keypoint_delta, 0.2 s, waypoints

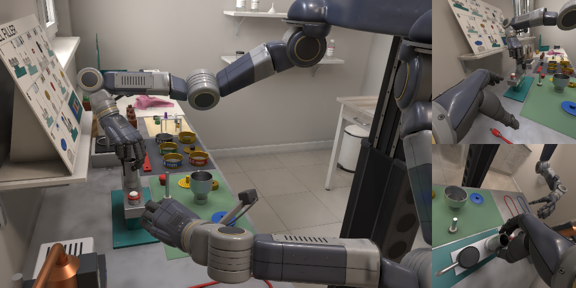R -214 435 835, 0 100 0, 83 0 -55, 29, tips 15 23 124, 24 68 126, 6 66 126, -10 40 66, -21 39 59. L -59 444 585, -6 74 67, 81 43 -39, 96, tips 15 12 123, 21 -106 124, 4 -106 125, -13 -107 122, -28 -104 102. Base. Camera 619, 2 40 92, 100 -5 0

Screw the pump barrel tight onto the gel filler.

R501501500524499501471500502t505540483i497476492m499482491r500500494l501501496 L500500500 B500500500
